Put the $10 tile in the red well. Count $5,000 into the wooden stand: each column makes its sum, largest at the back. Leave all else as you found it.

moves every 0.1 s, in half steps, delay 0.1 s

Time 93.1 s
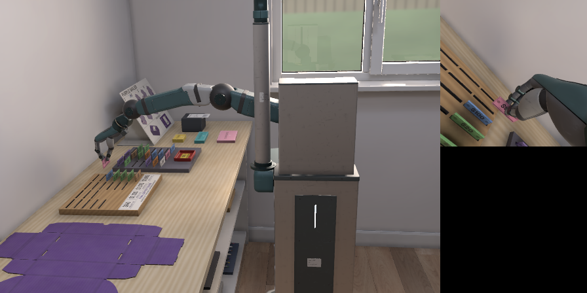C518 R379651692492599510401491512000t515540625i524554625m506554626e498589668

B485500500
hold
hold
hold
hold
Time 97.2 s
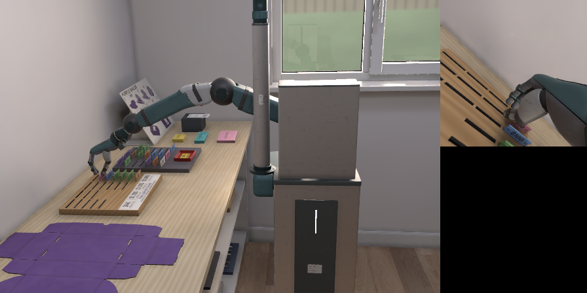C518 R379656669483598503403483514010t515534624i524559625m506559626e499581655

hold
B506500500
B516500500
B527500500
B538500500
B547500500
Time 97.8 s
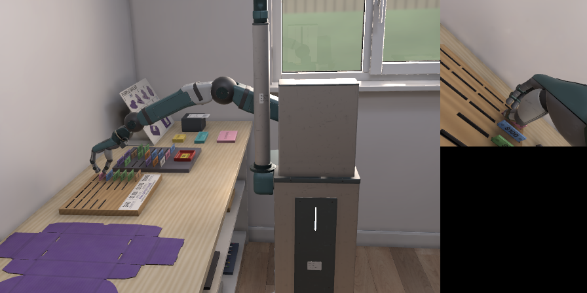C518 R379656674483598503403483514010t515534624i524559625m506559626e500581662

B554500501
B559500501
B563500500
B566500500
B566500500
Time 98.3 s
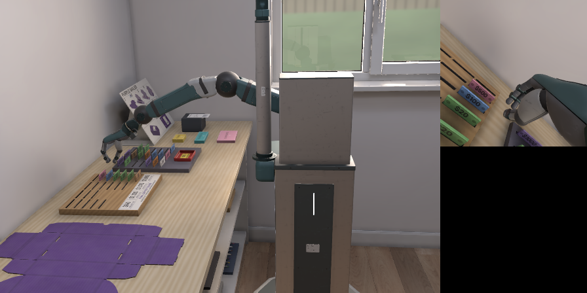C518 R383656705483598503403483514010t515534624i524559625m506559626e504581691

B563500501
B558500501
B552500500
B544500500
B535500500
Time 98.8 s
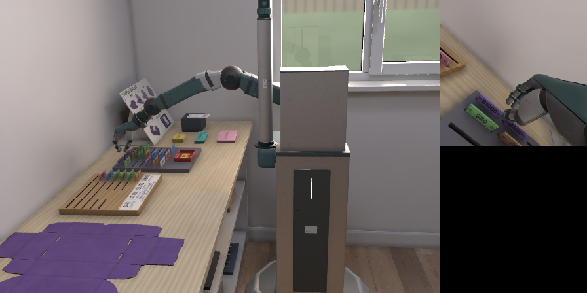C518 R388656738483598503403483514010t515534624i524559625m506559626e508581724

B524500500
B512500500
hold
hold
hold
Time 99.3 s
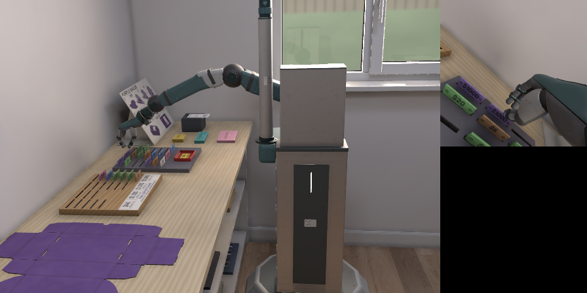C518 R389656749483598503402483514010t515534624i524559625m506559626e510581735

hold
hold
hold
R502518500
R502534500498502500500
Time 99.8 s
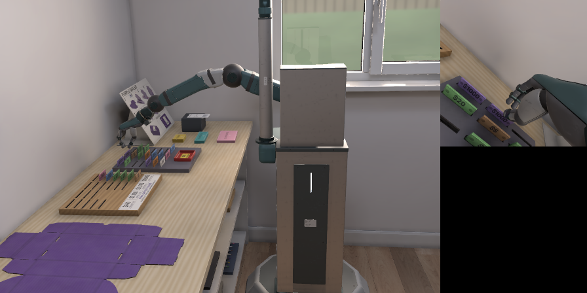C518 R389656749483598503403482514010t515534624i524559625m506559626e510581735

R500536500
R500526502500500500500
R502512502
R502504500
hold
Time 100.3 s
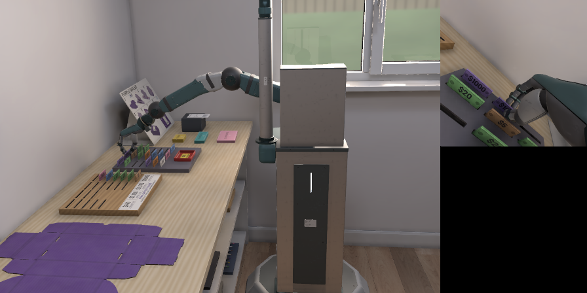C518 R390663749483598502403483515010t515534624i524559625m506559626e509584735

Rt500504500i500495500m500494499
hold
Rt500504500i500494500m500495500
Rt500504500i500494500m500496500
Rt500501500i500499500m500500499
Rt500504498i499498498m500498498
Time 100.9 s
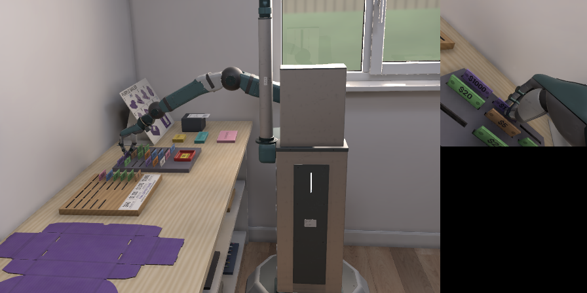C518 R390663749483598502403483515001t515538624i524554626m506553626e509584735

R500498500t500506497
R500486500t500507498i499497499m500496499
R500470500
R499448504502500498500
R494434513503498494500
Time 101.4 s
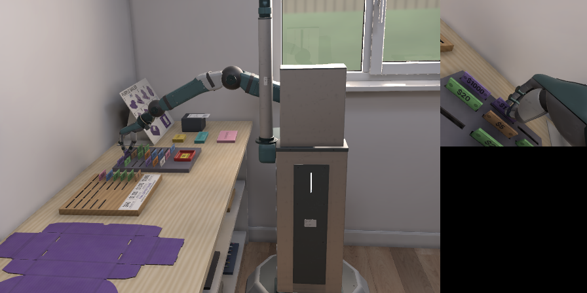C518 R389660749483599502403483515000t515539624i524553626m507553625e509583735

R483454537505498491500t501506498
R472482560507498493500
R469498573510498501500
R475500568512500511500
R486498542507500509500
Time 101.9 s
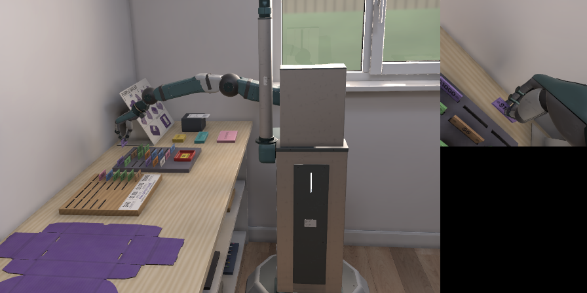C518 R384651761487599508402487512000t515539624i524553626m507553625e506593740

hold
R498500502
R500500502500500502500
hold
hold
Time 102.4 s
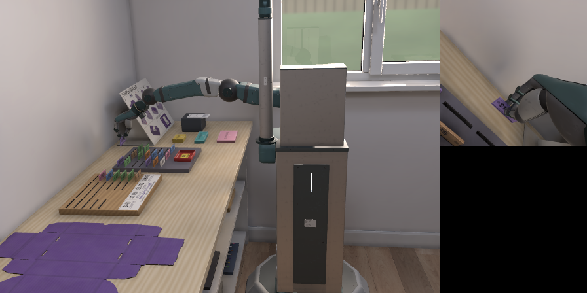C518 R382651766483598511402482512000t515539624i524553626m507553625e506597742

hold
B494500500
B485500500
B473500500
B463500500
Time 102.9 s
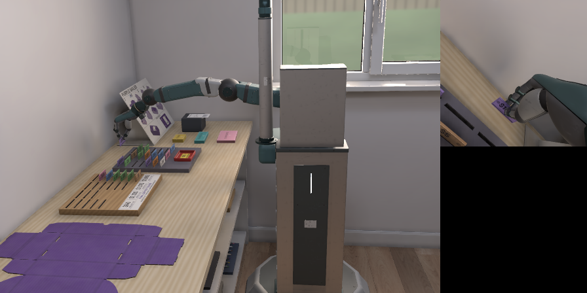C518 R382651764483598511402482512000t515539624i524553626m507553625e505597739

B454500500
B447500500
B441500499
B437500499
B435500500
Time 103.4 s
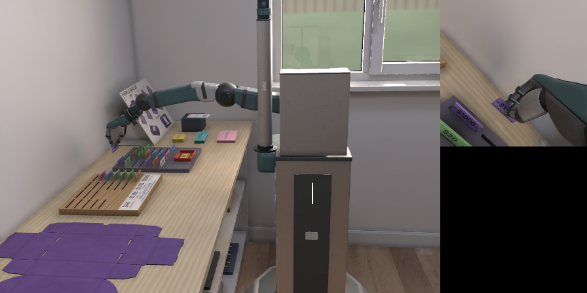C518 R379651741483598511402482512000t515539624i524553626m507553625e502597713

B434500500
B436500500
B440500499
B446500499
B453500500
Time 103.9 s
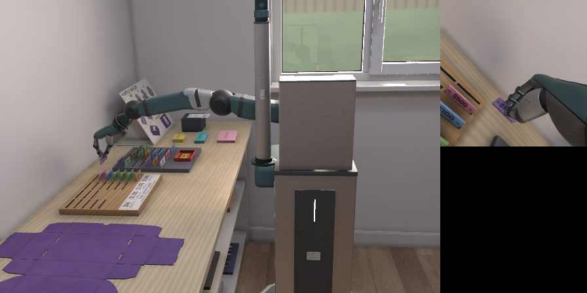C518 R374651703483598511402482512000t515539624i524553626m507553625e497597678

B461500500
B471500500
B482500500
hold
hold
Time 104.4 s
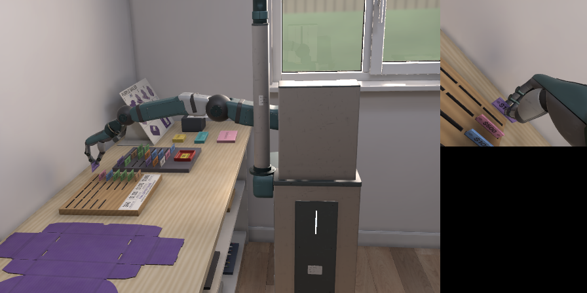C518 R371650684483598511402482512000t515539624i524553626m507553625e495597660

hold
hold
hold
hold
R506518503504496501500
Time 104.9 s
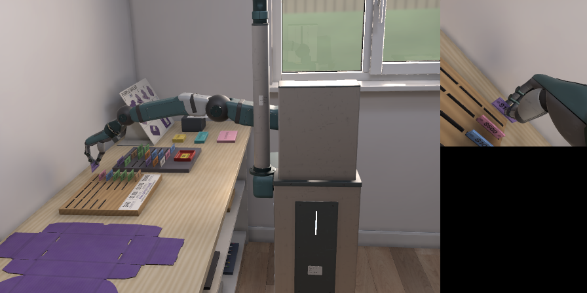C518 R371651684483598511402482512000t515539624i524553626m507553625e495597659

R511534505508494503500
R505534503
R494528501
R488520500
R488514500
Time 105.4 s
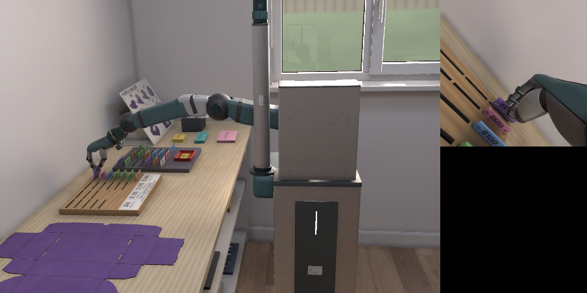C518 R371658685481597514402480508000t515539624i524553626m507553625e495597660

R494510499
R497510496
R499510496
R500512500
R500508500
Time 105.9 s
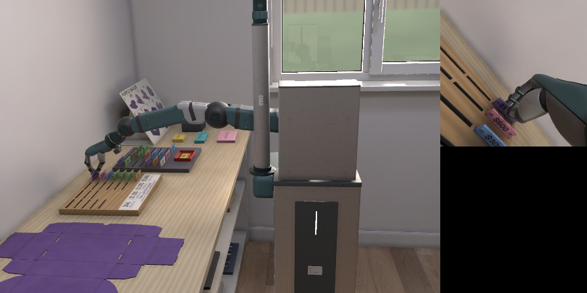C518 R370661684481597514402480508000t515539624i524553626m507553625e494603659

R500502500500500502500
hold
hold
Rt501504499i500498499
Rt500501500i500499500m500499500
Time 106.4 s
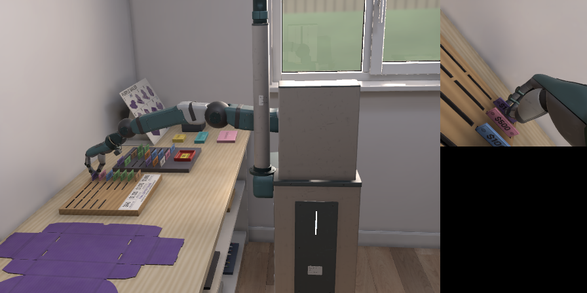C518 R370662685481597514403479508000t515539624i524553626m507553625e494603660

Rt500499500i500501500m500501500
Rt500497500i500503500m500503500
Rt500497500i500504500m500504500
Rt500497500
Rt500499500i500504500m500503500
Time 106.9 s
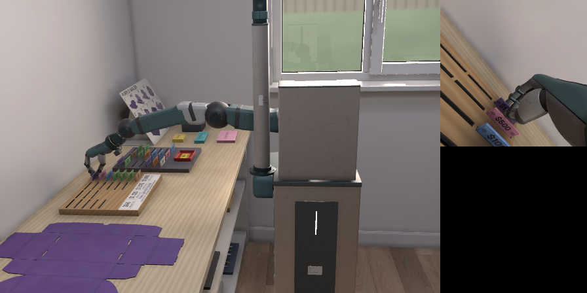C518 R370662684481597514402479508005t515536624i524556626m507555625e494603659

Ri500502500m500502500
R500498500
R500486500
R504474497
R518470481496502499500
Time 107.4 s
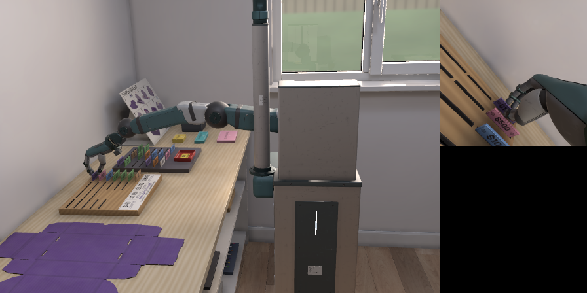C518 R369661684481597514402479508009t515535624i524559626m507558625e494602659

R535472461492504497500
R547482447490504497500
R552494440490502499500
R554500438490502497500
R551500443488504498500
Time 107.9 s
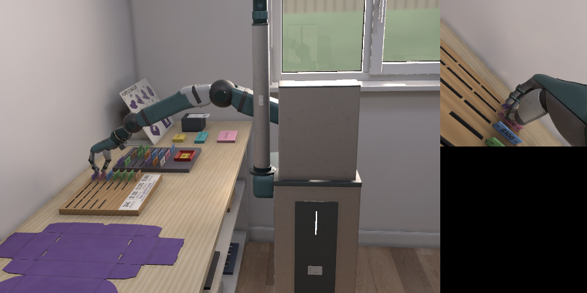C518 R379656674481598508403481512009t515535624i524559626m507559625e499581655

R531498463
R511500488
hold
hold
hold
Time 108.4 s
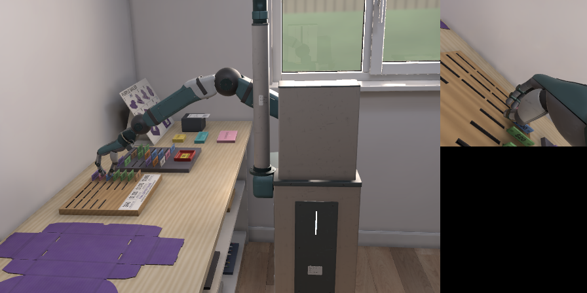C518 R386656666482598503403482515009t515535624i524559626m507559625e503572652

B506500500
B516500500
B527500500
B537500500
B546500500
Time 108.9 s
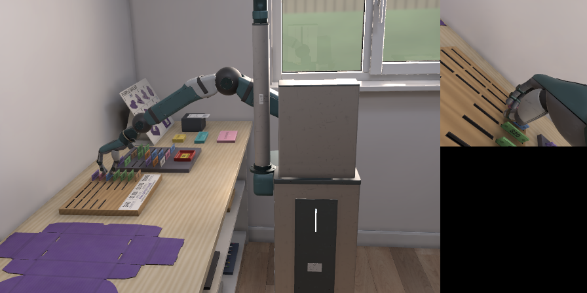C518 R387656672483598503403482515009t515535624i524559626m507559625e504572659

B553500500
B559500500
B563500500
B565500500
B566500500
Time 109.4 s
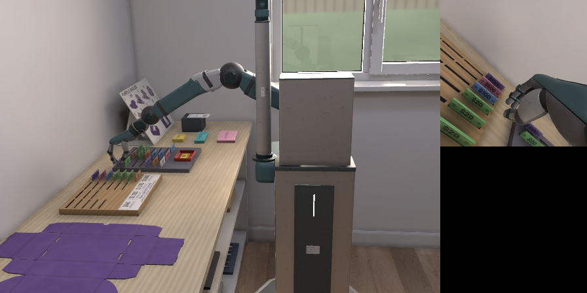C518 R391656702483598503403482515009t515535624i524559626m507559625e508572688

B564500500
B560500499
B554500499
B546500500
B538500500
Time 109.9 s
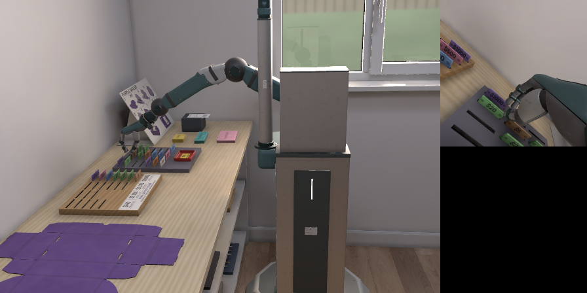C518 R396656735483598503403482515009t515535624i524559626m507559625e513572722

B528500500
B517500500
hold
hold
hold
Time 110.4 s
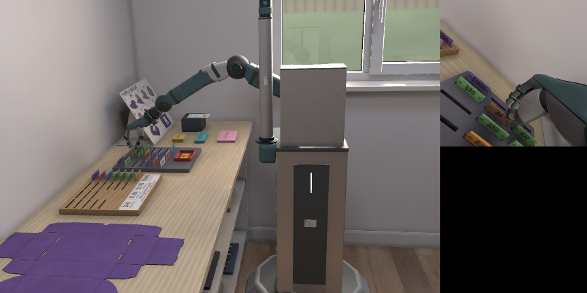C518 R397656749483598502403482515009t515535624i524559626m507559625e515572735

hold
hold
hold
R500518498
R499534496
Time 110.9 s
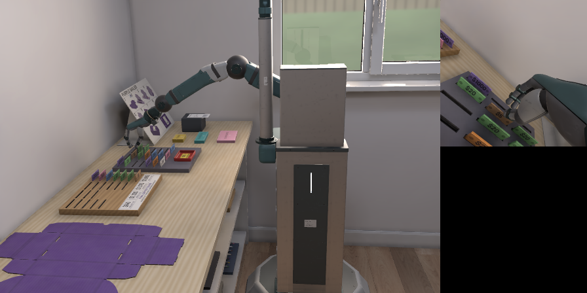C518 R397656748483598503403482515009t515535624i524559626m507559625e515572734

R499534496
R500526500
R502514500500500500500
hold
hold
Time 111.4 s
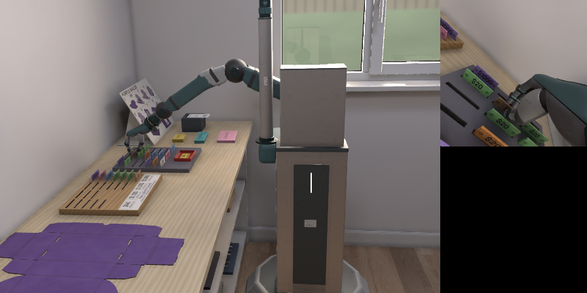C518 R397663748483598502403483515009t515535624i524559626m507559625e513576734

Rt500505500i500494500m500495500
hold
R500500500t500505500i500493500m500494500
Rt500505500i500495499m500495500
Rt500503499i499497499m500498499
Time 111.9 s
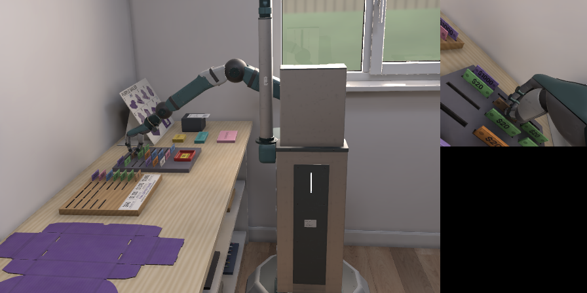C518 R397663748483598502403482515001t515538625i524554626m507554626e513576734

Rt501507497i498496498m499498498
R500498500
R500486500t501509497i499494498m499495498
R502470502
R509446505501498496500
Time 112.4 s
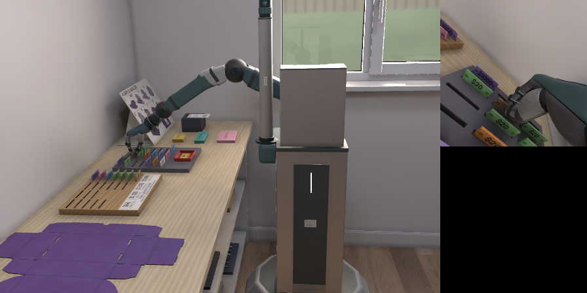C518 R397662748483598502403483515000t515539624i524553626m506553625e513575734

R521432509503498494500
R547452522505498493500
R571484534507498491500
R580498541507498491500
R578500538507498491500
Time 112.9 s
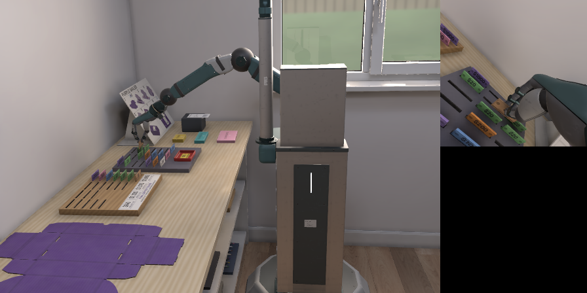C518 R405651751487599505402486513000t515538624i524552626m506553626e521564735

R550500525
R518500510501500496500
hold
hold
hold
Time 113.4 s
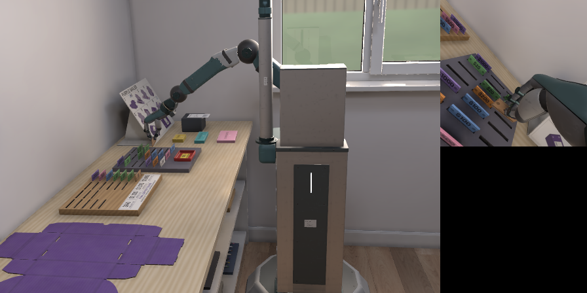C518 R418650758492599510401491511000t515538624i524552626m506553626e526557737

hold
B498500500
B492500500
B482500500
B472500500
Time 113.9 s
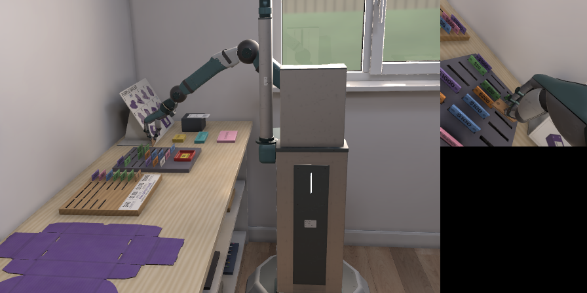C518 R418650757492599509401491512000t515538624i524552626m506553626e526557735

B464500500
B456500500
B449500500
B443500500
B438500500
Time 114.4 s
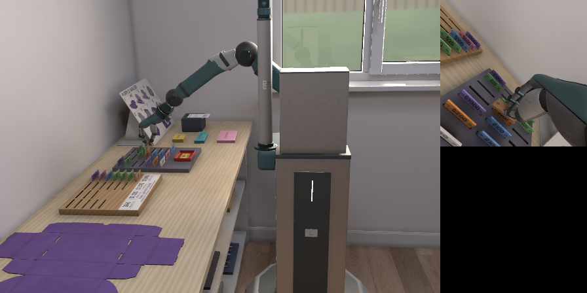C518 R415650736492599509401491512000t515538624i524552626m506553626e523557714

B434500500
B432500501
B432500501
B433500500
B435500500
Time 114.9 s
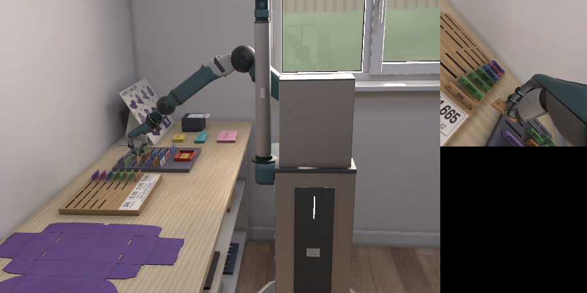C518 R410650699492599509401491511000t515538624i524552626m506553626e518557679

R500500500 B438500500
B442500500
B448500500
B456500500
B463500500
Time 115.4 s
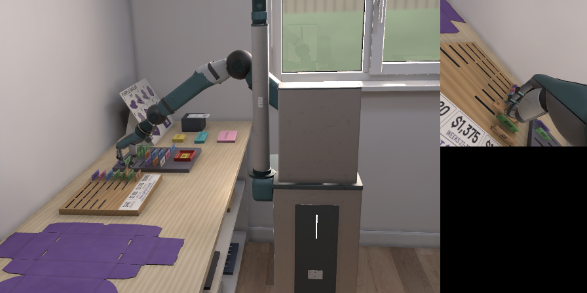C518 R406650669492599510401491511000t515538624i524552626m506553626e514557646

B472500501
B481500501
B490500500
hold
hold
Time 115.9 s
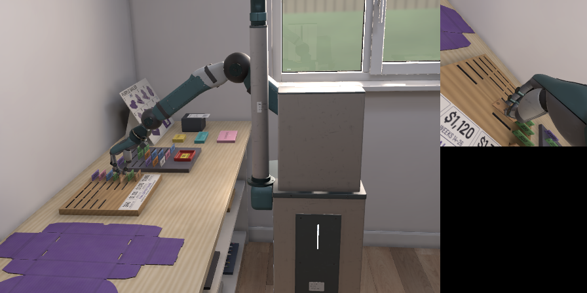C518 R404650653492599510401491511000t515538624i524552626m506553626e512557632

hold
hold
R502504518500502502500
R507510535502504502500
R507518535500506502500
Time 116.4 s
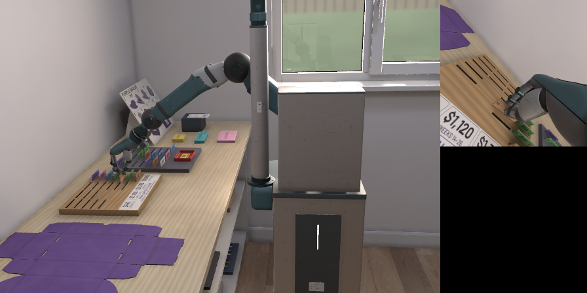C518 R404651655492599510401491512000t515538624i524552626m506553626e512558633

R504526526501506504500
R498528514
R495526507
R492520501500500500500
R492514499
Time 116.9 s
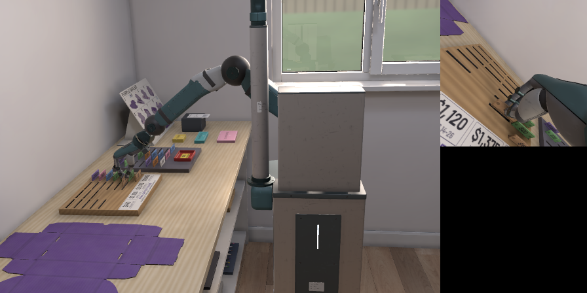C518 R404657660490599510402489515000t515538624i524552626m506553626e510561636

R495512497
R497508496
R500508498
R502512500
R502510500
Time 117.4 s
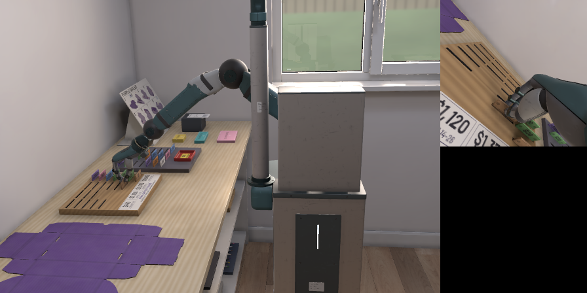C518 R403661660490599510402489515000t515538624i524552626m506553626e508563636

hold
hold
Rt501505499i499498499m500498499
Rt501500500i500499500m500499500
Rt500498500i500502500m500502500
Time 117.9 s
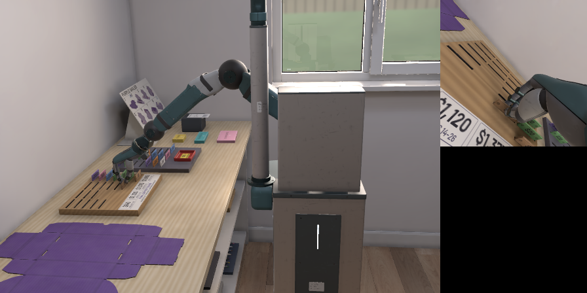C518 R403662660490599510402489515000t514538624i524552626m506553626e508563636

Rt500496500i500505500m500504500
Rt500496500m500505500
Ri500506500m500505500
Rt501500500
hold
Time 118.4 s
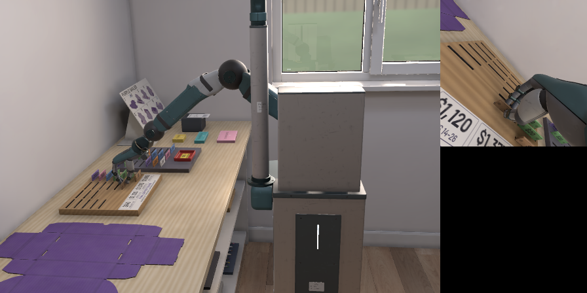C518 R403662660490599510402489515009t514533625i524557626m506558626e508563636

R500492500
R500478500
R495470491498500502500i500499500
R482472472497500505500
R472480457495498505500
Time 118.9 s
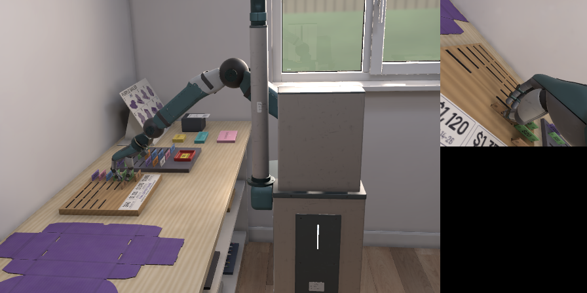C518 R402658659490599510402488515010t515534625i524559626m506559626e509562635

R464490446495498505500
R462498443493498507500
R462500441493498507500
R469500454495498507500
R485498476497500505500
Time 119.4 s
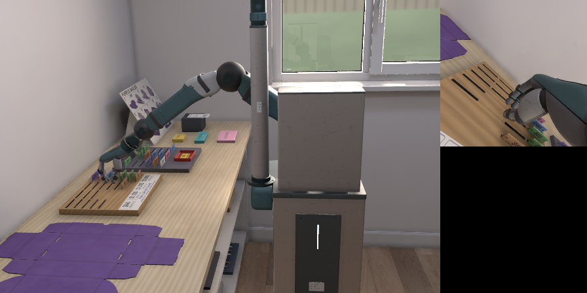C518 R393656645484599504402484514010t515534625i524558626m506559626e505565630

R497500494
hold
hold
B502500500
B508500500
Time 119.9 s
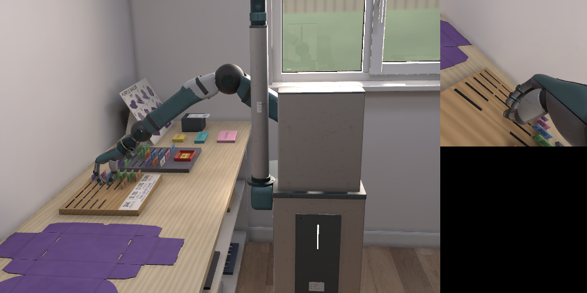C518 R390656642483598502403482515010t515534625i524558626m506559626e504566629

B518500500
B528500500
B537500500
B544500500
B551500500
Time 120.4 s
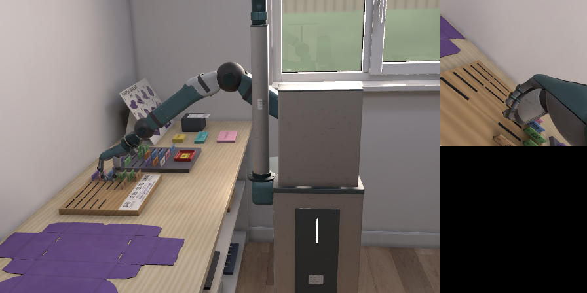C518 R392656654483598503403482515010t515534625i524558626m506559626e506566641

B558500500
B563500500
B566500500
B567500500
B568500500
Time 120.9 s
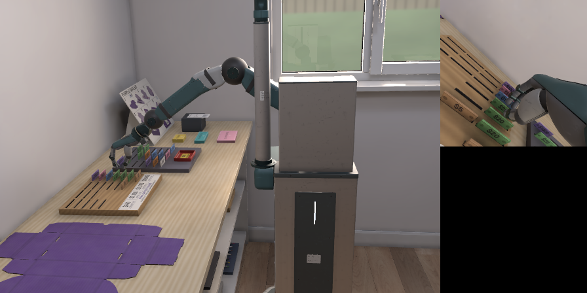C518 R396656686483598502403482515010t515534625i524558626m506559626e510566673

B568500500
B565500500
B562500500
B557500501
B551500501
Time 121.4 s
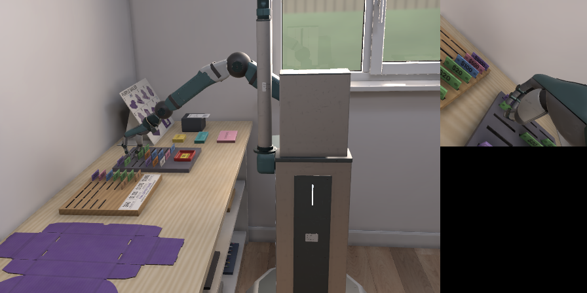C518 R401656718483598502403482515010t515534625i524558626m506559626e515566709

B544500500
B536500500
B527500500
B519500500
B509500500
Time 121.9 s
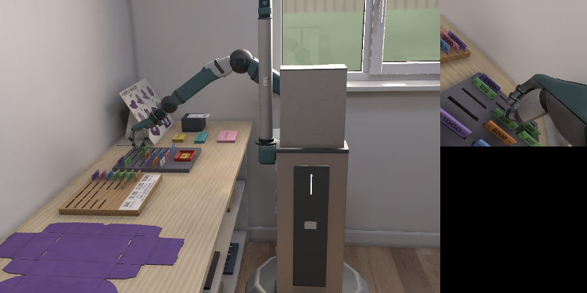C518 R404656744483598502403482515010t515534625i524558626m506559626e518566731

hold
hold
R502518500 B500500500
R503534504
R502536502
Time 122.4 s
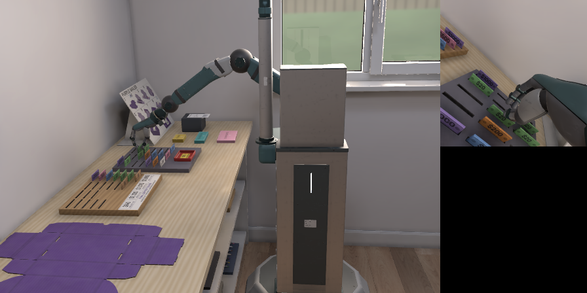C518 R405657746483598502403482514010t515534625i524558626m506559626e518566733

R502526500
R500514500
hold
hold
Rt500506500i500494500m500494500
